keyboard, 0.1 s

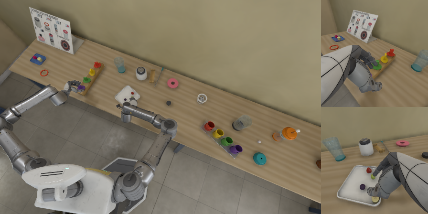R -236 1286 546, -45 76 47, 73 0 69, 23, tips 14 22 134, 16 76 135, 7 47 80, -11 44 71. L -596 1184 619, 53 77 36, 56 0 -83, 51, tips 13 -17 134, 25 -84 136, 7 -85 136, -11 -85 131. Base. Camera 1365, 2 93 36, 100 -2 0

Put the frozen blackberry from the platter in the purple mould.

R> a6 f10 w6 e1 x6
